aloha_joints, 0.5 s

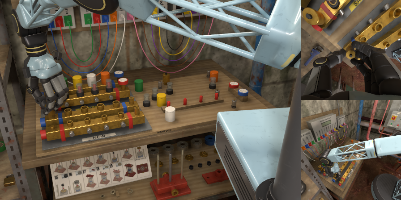R joints -66 71 -39 57 40 67 152, 633 657 112, -2 -4 -100, -52 -85 5, 25, tips 0 -26 177, 30 10 178, 0 23 176, -30 10 178. Torso joints 589. Camera -328 396 630, 88 -7 -48, -9 -100 -2
[-1.152, 1.239, -0.688, 0.992, 0.700, 1.166, 2.655, 0.17, 0.000, -0.026, 0.177, 0.030, 0.010, 0.178, 0.000, 0.023, 0.176, -0.030, 0.010, 0.178, 0.589]

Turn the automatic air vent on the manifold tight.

[-1.159, 1.250, -0.719, 0.986, 0.744, 1.187, 2.913, 0.07, 0.000, -0.015, 0.173, 0.030, 0.010, 0.178, 0.000, 0.010, 0.171, -0.030, 0.011, 0.178, 0.589]
